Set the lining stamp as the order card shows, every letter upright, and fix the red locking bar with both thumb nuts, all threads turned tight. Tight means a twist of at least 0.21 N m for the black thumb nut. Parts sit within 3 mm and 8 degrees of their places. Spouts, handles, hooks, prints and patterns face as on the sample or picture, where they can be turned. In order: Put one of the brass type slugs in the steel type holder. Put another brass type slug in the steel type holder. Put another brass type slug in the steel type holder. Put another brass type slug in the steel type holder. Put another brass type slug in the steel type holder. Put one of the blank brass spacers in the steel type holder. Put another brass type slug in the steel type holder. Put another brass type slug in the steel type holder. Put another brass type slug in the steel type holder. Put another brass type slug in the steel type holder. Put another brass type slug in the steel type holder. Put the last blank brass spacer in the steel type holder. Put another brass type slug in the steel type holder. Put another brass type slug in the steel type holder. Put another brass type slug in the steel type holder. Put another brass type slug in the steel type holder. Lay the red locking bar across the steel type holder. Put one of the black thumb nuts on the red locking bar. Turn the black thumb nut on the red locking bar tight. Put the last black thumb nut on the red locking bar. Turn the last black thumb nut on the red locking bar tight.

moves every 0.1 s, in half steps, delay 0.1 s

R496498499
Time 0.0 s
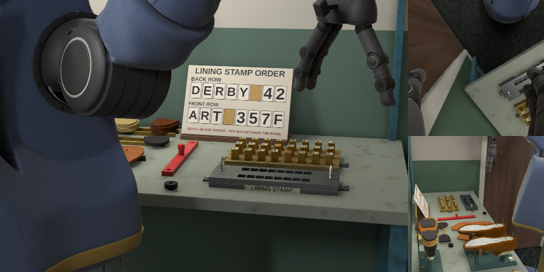C515 R561557546500600500435500576152t500408677i515590678m485590678e549441440

B499502503
B496508511
R495496503 B492517522
B489525533
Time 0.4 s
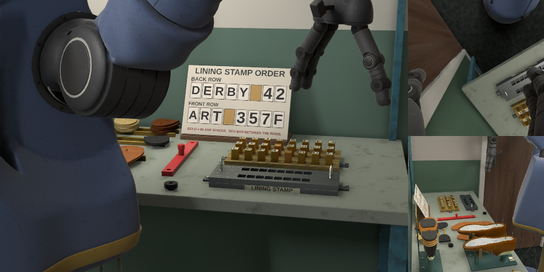C515 R557558553500600500433500574152t500408677i515590678m485590678e548441446

B485532543
B481538553
B478544561
B476549567
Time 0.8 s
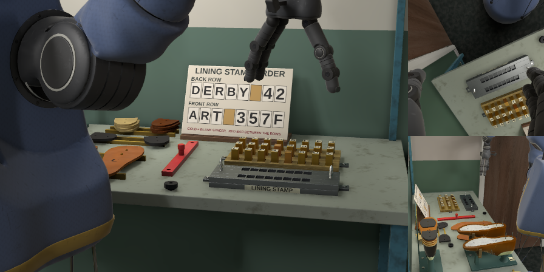C515 R534557582500600500422500563152t500408677i515590678m485590678e543441475

B474552572
B472554575
B471556577
B471556578
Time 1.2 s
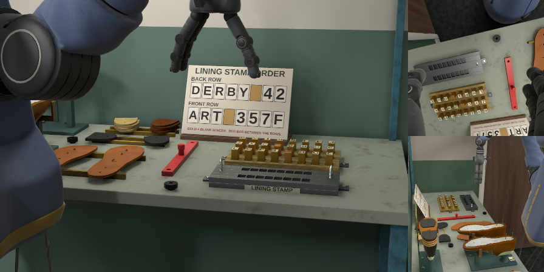C515 R494557617500600500410500543152t500408677i515590678m485590678e526441514

B472554575
B474552572
B476549567
B478544560
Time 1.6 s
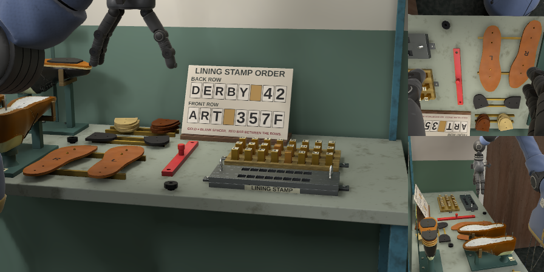C515 R448557641500600500403501522152t500408677i515590678m485590678e503441548

B481539553
B485531544
B488525534
B492517523
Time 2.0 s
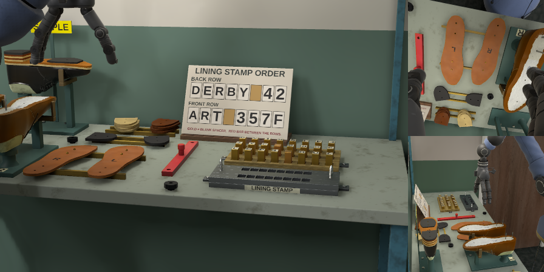C515 R418557650501600500400501509152t500408677i515590678m485590678e485441566

B496509511
hold
hold
hold
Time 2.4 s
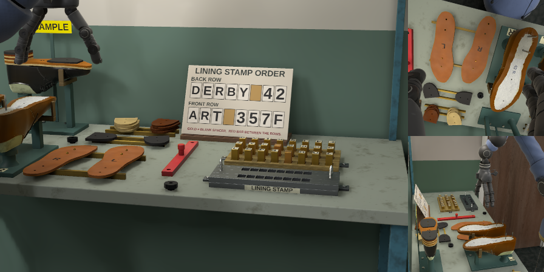C515 R414557651500600500400500507152t500408677i515590678m485590678e482441568

hold
R498496498t500501500i500499500m500499500
R521498497500508500500t500509500i500491500m500491500
R546498494500518500500t500512500i500488500m500488500
